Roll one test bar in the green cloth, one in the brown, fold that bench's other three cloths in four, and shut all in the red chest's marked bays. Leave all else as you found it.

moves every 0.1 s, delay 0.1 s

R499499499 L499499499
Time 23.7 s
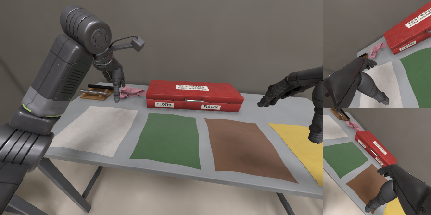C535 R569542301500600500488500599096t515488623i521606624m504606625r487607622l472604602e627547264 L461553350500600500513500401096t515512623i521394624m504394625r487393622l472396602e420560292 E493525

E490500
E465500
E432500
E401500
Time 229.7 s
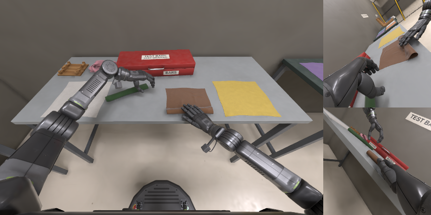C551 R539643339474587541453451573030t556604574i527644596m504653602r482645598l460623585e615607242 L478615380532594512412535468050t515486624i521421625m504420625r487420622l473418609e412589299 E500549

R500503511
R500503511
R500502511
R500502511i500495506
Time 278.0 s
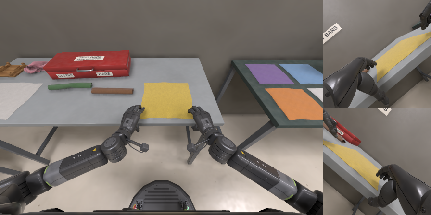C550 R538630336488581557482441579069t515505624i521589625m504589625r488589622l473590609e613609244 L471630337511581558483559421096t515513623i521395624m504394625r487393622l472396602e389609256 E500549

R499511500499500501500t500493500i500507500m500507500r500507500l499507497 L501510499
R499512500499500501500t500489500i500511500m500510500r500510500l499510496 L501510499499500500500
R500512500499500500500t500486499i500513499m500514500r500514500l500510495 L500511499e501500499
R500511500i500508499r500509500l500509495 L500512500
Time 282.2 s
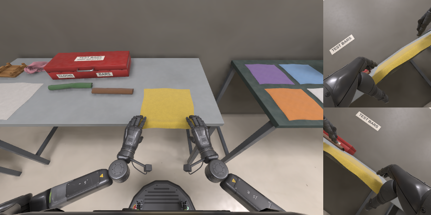C550 R535636329483560578488420558090t515494624i520596627m504601625r488602622l472603603e601619221 L475636328517560578488580441092t515507625i521401626m504399626r488398622l472399604e393616242 E500549

R500500507510500502500t500502500i501504498m500497500r500496500l500498501 L501500507510500498500t500497500i500499499m500503500r500503500
R499500507509500502500i500500498m500495500r500495500l500497502 L501500507509500498500t500499499i500501499m500504500r500504500l500502501
R500499508508500502500i500496499m500495500r500495500l500495502 L500500508507500498500t500502499i500503498m500505500r500505500l500502501
R500499508506500501500t500503499i500494500m500495500r500495500l500496502 L499500508506500499500t500497499m500506500r500506500l500504502
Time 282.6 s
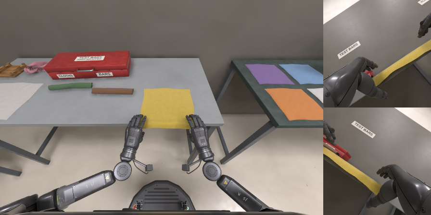C550 R534636331482548586490412547087t515497625i521598625m504597625r488598622l473598606e599620223 L475636331518548586490588453083t515501625i521405627m504402625r488402622l472402606e395618243 E500549

R501499508505500501500t500509499i500494500m500495500r500495500l500494503 L499499507505500499500i500502498r500505500
R501498506503500501500t500511499i500494500m500493500r500494500l500492502 L499498506503500499500t500495500i500506499m500506500r500505500l500505502
R501497503t500505500i500494500r500495500l500495502 L499498504t500495500i500504500r500505500l500504502
R501497500501500500500t500505500i500494500m500495500r500494500l500495500 L499497501501500500500t500493500i500505500m500506500r500505500l500506501
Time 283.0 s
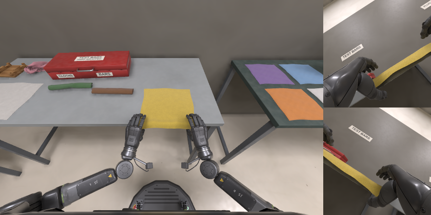C550 R535635334481541589492409540071t515505624i521591625m504590625r488591622l473590609e599621227 L475635334519542589492591459074t515498624i521410626m504409625r488409622l472407608e396618244 E500549

R500497499t500506500i500494500m500495500r500495500l500495500 L499497498t500491500i500504500m500505500r500505500l500505501
R500497498t500505500i500494500m500495500r500495500 L500497497t500495500i500506500m500507500r500505500l500505500
R500497497t500505500i500494500m500495500r500495500l500496500 L500497497t500496500r500505500l500505499
R501497497t500504500i500495500m500493500r500493500l500495500 L499497498t500495500i500505500m500505500r500506500l499504498
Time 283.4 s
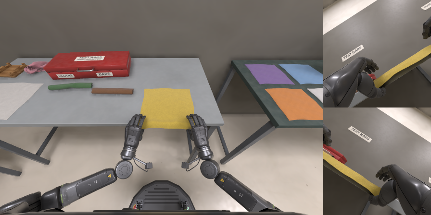C550 R535634333481540589492408539057t515511624i521583625m504584625r488584622l473583609e600620226 L475634333519541589492591460058t515489625i521417626m504416626r488416622l473417611e396618244 E500549

R501497498499500500500t500504500i500495500m500495500r500495500l500495500 L499497498499500500500i500505500m500505500r500505500
R500497499498500500500t500506500i500495500m500494500r500494500l500495500 L500497498498500500500t500495500i500507500m500505500r500506500l499505499
R500496498497500499500t500509500i500495500m500495500r500495500l500495500 L500497498497500501500t500491500m500505500r500505500l500505500
R500497498497500499500t500505500i500494500m500494500r500493500l500495500 L500497498497500501500t500494500i500506500m500507500r500507500l500506500
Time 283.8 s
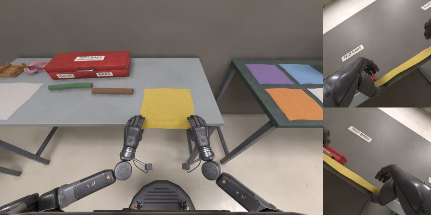C550 R535632332481541589492409541045t515516624i521576625m504577625r488577622l473577609e601620225 L475633332519542589492591459046t515484625i521424626m504423626r488423622l472423609e395618243 E500549

R500497498498500499500t500503500m500495500l500495500 L500497499t500491500i500506500l500505500
R500498499498500500500t500503500i500496500m500495500r500495500l500495500 L500498500498500500500t500496500i500506500m500506500r500505500l500504500
Ri500496500m500495500r500496500 Lt500496500i500504500m500505500r500504500
Rt500504500i500496500 Lt500494498i500505499m500503499r500508500l500506500
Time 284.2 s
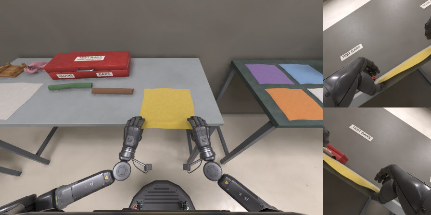C550 R535631331481545587491411544033t515522624i521570625m504570625r488570622l472571609e601619223 L475632331519545587491589456029t516475625i521431626m504430626r488430622l472430609e394617243 E500549

Rt500501500i501500500m499500500r500497500l500498500 Lt499499500i500501500m500501500r500502500l500501500
Rt500510498i500496499m500498499r500495500l500495500 Lt499500500
Rt500501500i500499500m500499500r499500500l501500500
Rt500504499i500498500r500498500l500498500
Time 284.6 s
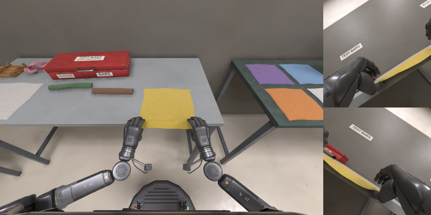C550 R535631331481545587491411544022t515529623i521566625m504566625r488564622l472566609e601619223 L475632331519546587491589455024t515473624i521434626m504433626r488434622l472432609e394617243 E500549

R500500502t501510497i500495499m500497499r500497500l500497500
R500501503t500500501i500501500m500499500r500499500l500499500 L499500503
Rt499495502i500502501m500501501r500503500l500504500
Rm500502501
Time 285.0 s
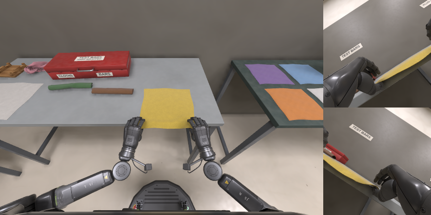C550 R535632331481545587491411544017t516533623i521564625m504564625r487563622l473565609e601619223 L474632331519546587491589455024t515473624i521434626m504433626r488433622l472431609e394617243 E500549

hold
hold
R500499501t500502500i500499500r500497500l500496500 Lt500497500i500503500m500503500r500503500l501503500
R500499501499500499500t501507498i500497499m500498499r500494500l500493500 L500500501499500500500i500503499m500502499r500506500l501506500
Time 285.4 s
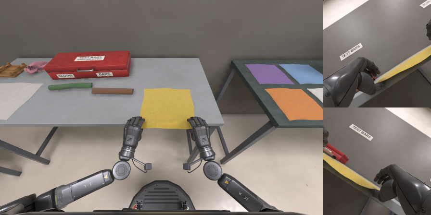C550 R535632331481545587491411544024t515528625i521566626m504566625r487566622l472569609e601619223 L474632331519546587491589455024t515473624i521434626m504433626r488433622l472432609e394617243 E500549

R500499501498500499500t500504500i500497500m500497500r500498500l500498500 L500499501t501490498i500506499m500503499r500506500l500506500
R500499501t500503500i500495500m500495500r500497500l500498500 L500499500499500501500t500497500i500504500m500504500r500503500l500503500
R501499501t500499500i500499500m500501500r500497500l500497500 L500499500t500497499i500501500m500501500r500502500l500502500
Rt501509497i500495498m500498499r500495500l500495500 L500499501499500500500t501491497i500505498m500503499r500503500l500503500
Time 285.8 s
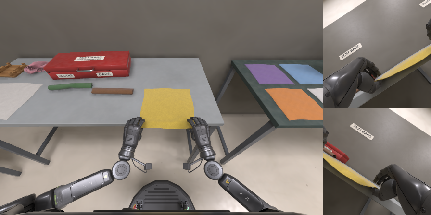C550 R535631331481547586490412546015t515532624i521562625m504562625r487562622l472564609e601619223 L474631331518547586490588454013t515466624i521439625m504438625r488439622l472438609e394617243 E500549

Rt500501500i500499500m500498500r500500499l501500500 Lt500502500i501500500m499500500r500501500l500501500
Rt500503500i500498500m500498500r500498500l501498500 Lt500498500i500502500m500502500r500503500l500503500
Rt499496502i500501501r500499500l500499500 Lt499505503i500498502m500500501r500501500l500501500
Rt500498500r500497500l500497500 Lt500500502i500502501m500504501
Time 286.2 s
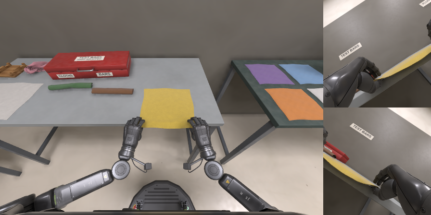C550 R535631331481547586490412546010t515536624i521560625m504561625r487559622l473561609e601619223 L474631331518547586490588454009t515464623i521441625m504439625r488442622l472441609e394617243 E500549

Rt500507498i500496499m500498499r500497500l500497500 Lt500499500i500501500m500501500r500502500l500502500
R500499501t500502500i500498500m500499500r500501500l500501500 Lt501488496i500507497m500505498r500505500l500504500
Rt500501500i500499500m500500501r500499500l500499500 Lt500499500i500501500m500502500r500499500l500499500
Rt501507498i500496499m500498500
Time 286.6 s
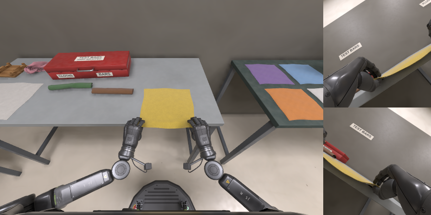C550 R535631331481547586490412546007t515538623i521558625m504560625r487557622l472559609e601619223 L474631331518547586490588454001t516459623i521445624m504443624r488445622l472443609e394617243 E500549

Rt500499501i500499500m500497500r500501500l500501500 Lt499500500i500500501r500501500l500501500
Rt500504499i500498499m500499499r500498500l500498500 Lt500502501i500499500r500499500l500499500
Rt499496502i500501501m500499501r500502500l500502500
Rt500501500i500499500m500499500r500496500l500496500 Lt500500501i500503500m500503500r500504500l500503500
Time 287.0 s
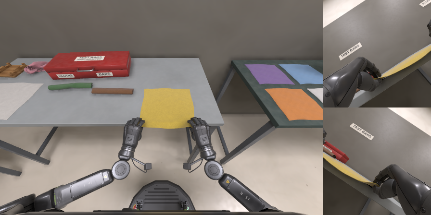C550 R535631331481547586490412546002t515540623i521556624m504558625r487556622l472558609e601619223 L474631331518547586490588454005t515463624i521443625m504443626r488444622l472442609e394617243 E500549

Rt500498501i500501501r500498500 Lt500495500i500505500m500505500l500505500
Rt500504500i500496500m500495500r500495500l500494500 L499499501t500494500i500505500m500506500r500506500l501506500
Rr500495500l500494500 Lt500494500i500505500m500506500r500506499l501506500
Rt500504500i500495500m500495500r500495500l501495500 Lt500493499i500506499m500506499l500505500
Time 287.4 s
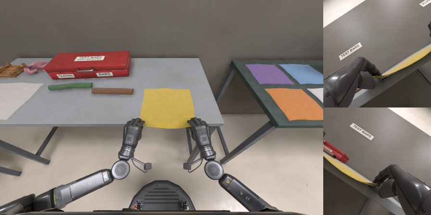C550 R535631331481547586490412546000t515540624i521555625m504555625r487552622l472553610e601619223 L474631331518547586490588454000t515461625i521446626m504448626r488449622l472447609e394617243 E500549

Rt500505500i500494500m500495500r500495500 Lt500492499i500507498r500503500
Rt500506500i500493499m500495500 Lt501487496i499508498
Rt500507499i500493498m500494499 Lt502479492i498511495m501507496
Rt501512496i499492497m500496498 Lt502474490i498515494m501510495
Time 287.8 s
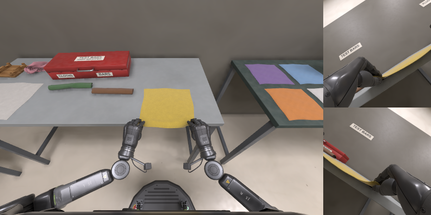C550 R535631331481547586490412546000t515539626i522553626m504551627r487547622l473549610e601619223 L474631331518547586490588454000t515461626i521448626m504449627r488453622l472451609e394617243 E500549

Rt502519493i498488495m501494496 Lm501509496
Rt501515495i498490497m501495497
Lm501509496
hold
Lt502474490
Li497515494
Lt502473490
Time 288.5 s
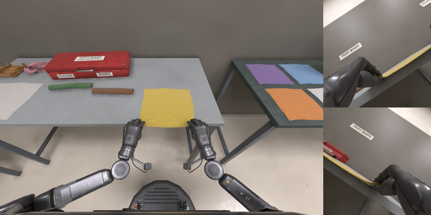C550 R535631331481547586490412546000t514540626i521552626m504551626r487547622l473549610e601619223 L474631331518547586490588454000t515459626i522448626m503450627r488453622l472451609e394617243 E500549

hold
Li500515494
hold
hold
hold
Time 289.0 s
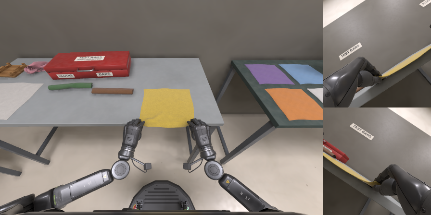C550 R535631331481547586490412546000t514540626i521552626m504551626r487547622l473549610e601619223 L474631331518547586490588454000t515459626i522448626m503450627r488453622l472451609e394617243 E500549

R500497503499500500500 L500497503499500500500
R500493505497500500500 L500494505498500500500
R501488509496500499500t502516495 L500488508496500501500t503472489i497516493m502510495
R500484512495500499500t502518494i499489496 L500485511494500502500t502475490i497515494m501509495
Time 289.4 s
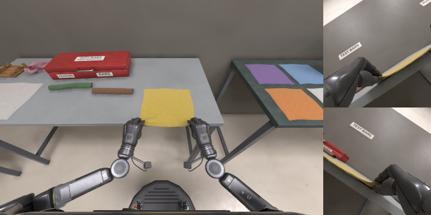C550 R535629333482549585490413548000t514540626i521552626m504551626r487547622l473549610e600619223 L474630332518549585490587452000t515459626i522448626m503450627r488453622l472451609e393616243 E500549

R500482512494500499500t502514496i499490497 L500482512494500502500t501482494i499512496m501507496
R500481512493499498500t502514495 L500482512493500501500t501484495i501511496e496493516
R500481514492499498500 L500481514492500501500t502484495m501506497
R500481516492500498500 L500480517492501502500
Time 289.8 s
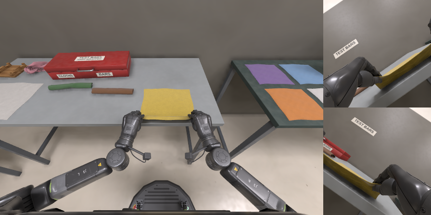C550 R536622337482557580488418556000t514539626i521551626m504551626r487547622l473549610e603619228 L474622337517558580488581443000t515460626i521449626m504450627r488453622l472451609e392614248 E500549

R500480519491500498500 L500479520491501502500
R499478521490499498500 L499479522490500502500
R499480523489499498500t502518494i499491496 L500480523490501502500t501482494
R500483523488499497500t502520493i499490496m500495497 L500483523489501503500t501480493i499511496m501507496
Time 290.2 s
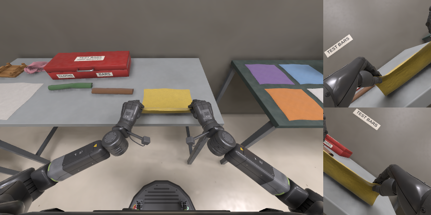C550 R535614345484568571485427567000t514539626i521551626m504551626r487547622l473549610e609613245 L474614345516569571486572433000t515460626i521449626m503450627r488453622l472451609e392610259 E500549

R500486523488499497500t502522492i499489496m500494497 L500485523488500503500t502477492i499513495
R500488523488500498500t503524491i499488495 L500487523488501502500t502475491i499514495m501508496e503480532
R500489523487500498500t503526490i498487495m501493497 L500489523488501502500t502473490i499515494e503479531
R499489524487499497500t503527489i497486494m501492496 L500491524487501503500t502471488i498516493m502509495
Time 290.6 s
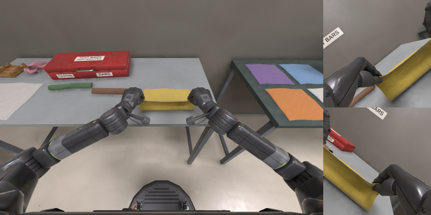C550 R535608355486581558482441579000t514540625i523551626m504551626r487547622l473549610e610605262 L474608355514581558482559421000t516459626i522449626m503451627r488453622l472451609e393603273 E500549

R499492524487499497500 L500493524487501504500
R500495525487499497500 L500494525487501503500t501472489
R500500528486499496500 L500500527485501503500
R500504531485499496500 L499505531484501504500
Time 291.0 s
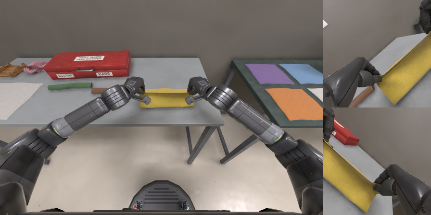C550 R535606365490591540478459588000t513541625i518552626m504551626r487547622l473549610e607597277 L474606365510591540478541411000t516457626i519447626m504451627r488453622l472451609e396594285 E500549

R499510533484499496500 L499511533484501505500
R500514532484499496500 L500514533485500504500
R500512525488499497500 L499513525488500503500
R500508516492500498500e486490516 L499509516492501503500
